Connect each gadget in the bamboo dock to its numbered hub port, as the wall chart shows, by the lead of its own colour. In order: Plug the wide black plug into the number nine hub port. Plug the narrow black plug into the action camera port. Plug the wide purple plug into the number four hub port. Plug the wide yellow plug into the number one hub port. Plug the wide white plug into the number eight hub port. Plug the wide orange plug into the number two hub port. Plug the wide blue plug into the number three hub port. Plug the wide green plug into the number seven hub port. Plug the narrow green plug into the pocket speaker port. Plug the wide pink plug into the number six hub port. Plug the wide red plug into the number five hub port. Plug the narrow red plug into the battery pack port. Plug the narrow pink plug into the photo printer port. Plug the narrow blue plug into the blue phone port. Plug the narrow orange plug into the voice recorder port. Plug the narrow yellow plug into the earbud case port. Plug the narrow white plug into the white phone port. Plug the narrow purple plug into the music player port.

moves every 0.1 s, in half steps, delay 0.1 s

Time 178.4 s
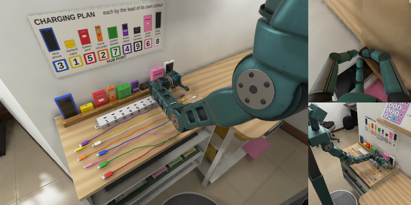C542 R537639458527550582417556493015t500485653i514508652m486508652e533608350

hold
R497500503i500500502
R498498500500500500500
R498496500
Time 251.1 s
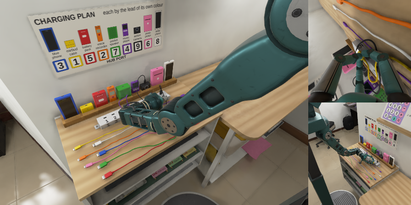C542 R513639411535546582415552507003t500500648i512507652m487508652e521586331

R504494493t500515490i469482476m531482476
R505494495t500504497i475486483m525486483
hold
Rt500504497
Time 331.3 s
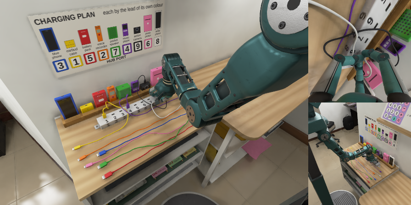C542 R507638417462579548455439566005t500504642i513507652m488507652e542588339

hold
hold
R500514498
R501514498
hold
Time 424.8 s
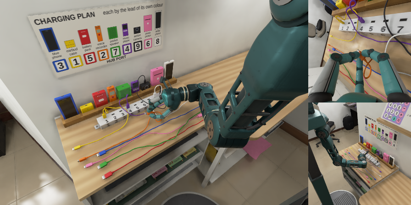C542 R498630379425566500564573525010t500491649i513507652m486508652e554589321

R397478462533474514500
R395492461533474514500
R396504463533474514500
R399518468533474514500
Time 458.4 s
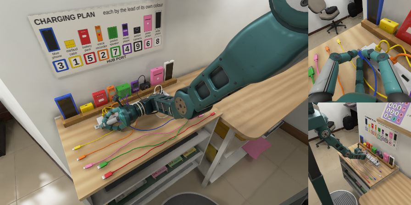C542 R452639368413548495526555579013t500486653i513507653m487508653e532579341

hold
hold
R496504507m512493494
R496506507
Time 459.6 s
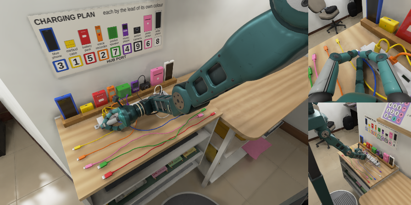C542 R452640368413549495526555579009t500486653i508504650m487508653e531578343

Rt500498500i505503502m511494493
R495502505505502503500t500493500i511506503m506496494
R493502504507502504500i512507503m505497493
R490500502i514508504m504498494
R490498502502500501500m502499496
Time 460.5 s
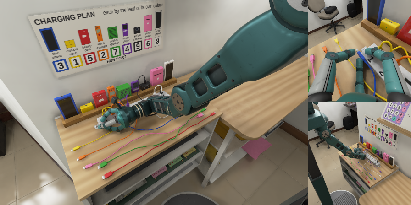C542 R450641367412548497526553581022t500479653i521512653m489506647e530578342

R487502499m495503504
R489502499m494504505
R493500496m493504505
R496500493m492505505
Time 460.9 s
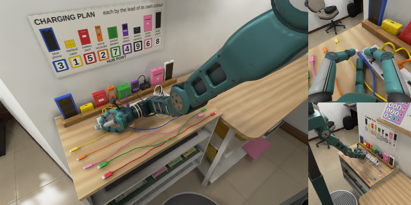C542 R449641367412548497526553581022t500479653i519511652m487508649e529577343

R500500492498500500500m492505504
R503498489496500499500
R512488489490502492500m493504502
R518476489481504484500
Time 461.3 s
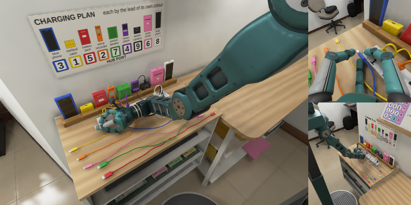C542 R449640365413548496526553581026t500479653i519511652m483510653e531580339

R521466495477504481500m497502501
R520464499477502481500m502499499
R515472500477502481500m504498499
R509482502479502483500m504498498
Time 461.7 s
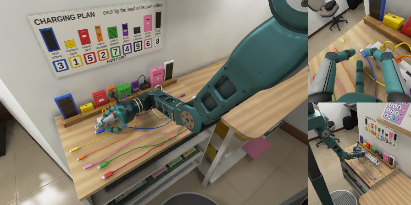C542 R453634364420559490535561571030t500479653i519511652m478513654e537584331

R505492503489502490500
hold
R502500500500500500500
hold
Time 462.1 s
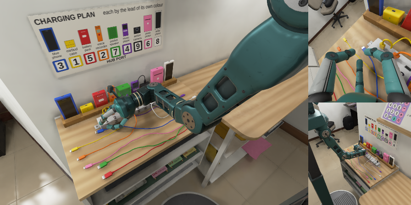C542 R454632364425564485541564565027t500479653i519511652m481511652e537584331

R500500500
hold
hold
R496500499504502501500t500501500
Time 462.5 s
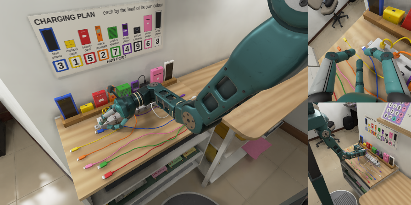C542 R454632364425564485541564565027t500479653i519511652m482511652e537584331

R492500500508504500500t500505498i495497498m505497498
R487502499513504501500t500503500i498499500m501499500
R483502498517506502500t500502499i498499499m502499499
R477504498523508500500t500504498i495497498m504497498
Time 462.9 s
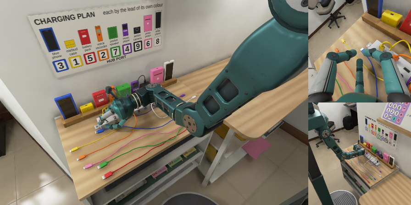C542 R452632364424564491543559568021t500482652i517510652m484509651e538585329

R475504498527510501500t500501500i500500501m499500500
R475502498527510501500t500503499i497498499m503498499
R477502498525510502500t500504499i495497498m505497498
R477502498523508502500t500498501i501500501m499501502
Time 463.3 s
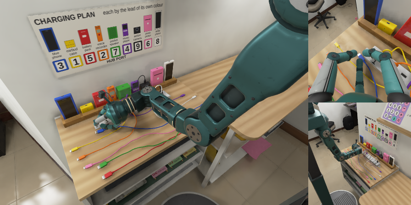C542 R447633364424564509548546575016t500485651i514508651m486508651e539587323

R483504498519506501500t500496502
R487502499513506501500
R492502500508504500500
R496500499504502501500
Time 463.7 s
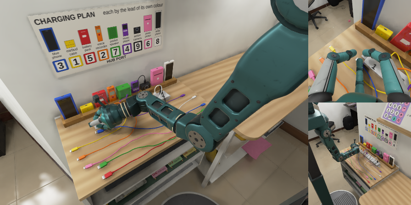C542 R443633365424562521551536578019t500482652i515509652m485509652e540588320

hold
hold
hold
R500504500
R500518500e500516500
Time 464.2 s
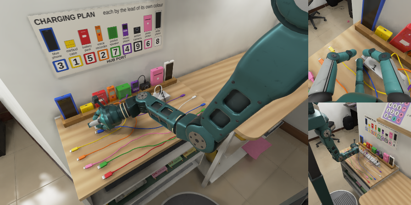C542 R443633364424561522551536578020t500482653i515509652m484509653e540588319

R500530500e500532500
R500532500e500536500
R500520502e500524500
hold
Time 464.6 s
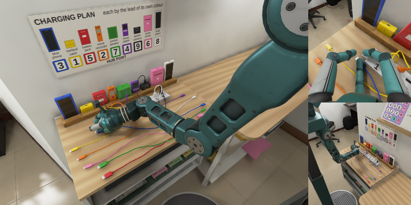C542 R443639364424561522551536578020t500482653i515509652m484509653e540593319

R500500500
hold
hold
hold
R500504500
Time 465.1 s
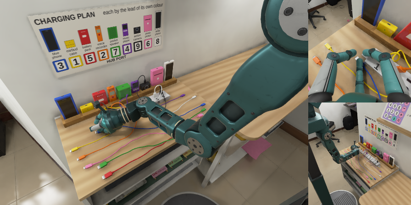C542 R443640365424561522551536578020t500482653i515509652m484509653e540594319

R500508500
R500508500
hold
R498504499
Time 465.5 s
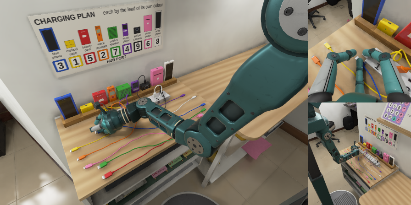C542 R443641365424561522551536578019t500482653i515509652m486508652e540594319

R495504495
R492504492
R487502491m497502501
R484502486
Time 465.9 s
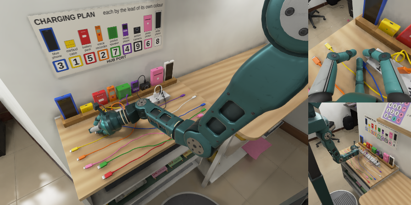C542 R442641363424561522552536578018t500482653i515509652m486508652e539594319

R481502482m496502501
R481502482
R479500483m497502501
R479498483m500500501
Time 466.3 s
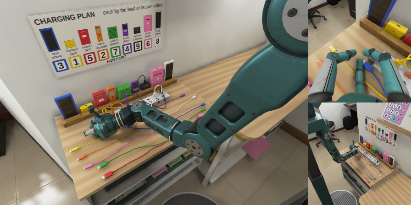C542 R438641360424561522552535578021t500482653i515509652m483510652e538594319

R481498482
R484500486m501499500
R487500489
R492500492
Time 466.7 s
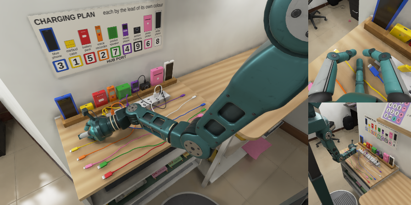C542 R434641356424561522552535578021t500482653i515509652m483510653e537594318

R495498495
R498496499
R498492500500500498500
R500488500497500495500
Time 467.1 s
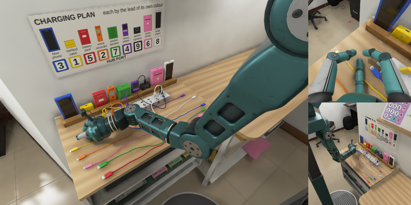C542 R433641355424561522552536578020t500482653i515509652m484509653e536594318

R502482501490500494500
R505486503485500491500
R508492506481502488500
R510496506476504486500
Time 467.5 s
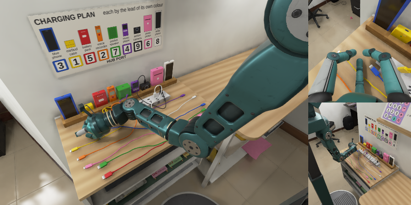C542 R434638356429568516555540574020t500482653i516509652m484509653e535593319

R510496508471504485500
R510494508469504483500
R510496508469504483500
R510496508471504483500
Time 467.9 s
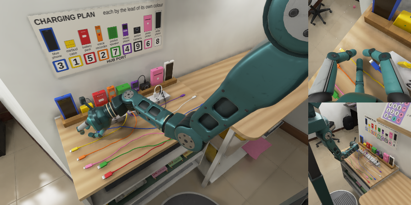C542 R436637357438578501562548562020t500482653i516509652m484509653e532592324

R512496507471504483500
R512494507471504483500
R510496508471504485500
R508498506476504486500
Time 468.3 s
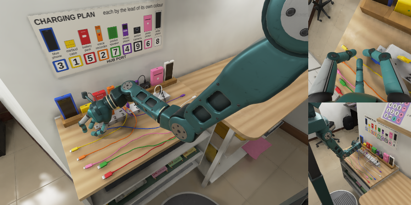C542 R439637358447584487569552550020t500482653i516509652m484509653e529590328

R508498506481504488500
R505498503485502491500
R502498501490500494500
R502498501495500497500
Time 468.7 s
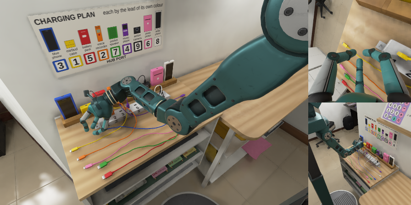C542 R440636359453585476574553541020t500482653i516509652m484509653e526587332

hold
hold
hold
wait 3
R502498501498506499500
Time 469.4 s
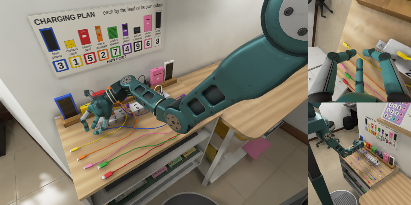C542 R441636359454585475575553541020t500482653i516509652m484509653e526587333

R506496500495512497500
R511496501493516498500
R513494503493520498500
R513494503491524496500
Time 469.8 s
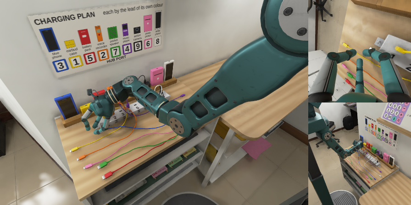C542 R442635359453585476579553531020t500482653i516509652m484509653e528588331

R515494502488528495500
R516496504488530493500
R516498504486532493500
R513502503486534493500
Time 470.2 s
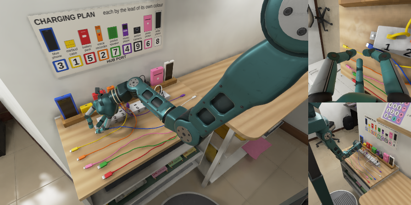C542 R445634360452585479586551509020t500482653i516509652m484509653e533591326

R514506505488536493500
R511508503488534495500
R509510504488530495500
R509518504491522496500
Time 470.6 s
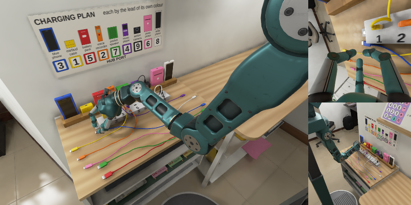C542 R448635361451585483587546482020t500482653i516509652m484509653e538593321

R507526504495514497500
R505530503497508497500
R504530501
R502522500
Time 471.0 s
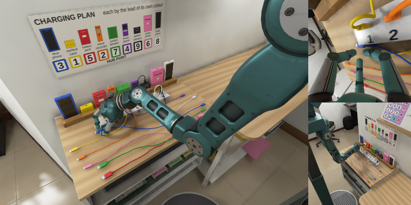C542 R450641362451586484586543471020t500482653i516509652m484509653e539594319

R500514500
R496508499
R491502498
R489500497
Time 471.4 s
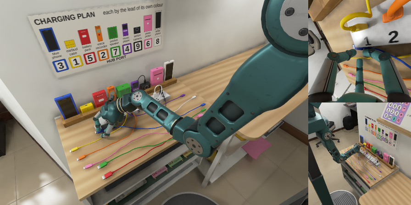C542 R449644362451586484586543472020t500482653i516509652m484509653e539594319

R488500495
R487500491
R484500487
R480500487
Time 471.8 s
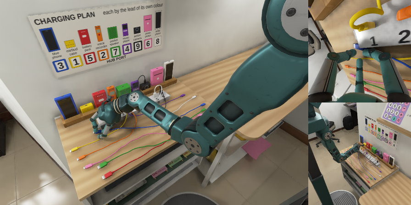C542 R446644360451586484586543472020t500482653i516509652m484509653e538594320

R480500487
R480500485
R480500485
R480498487
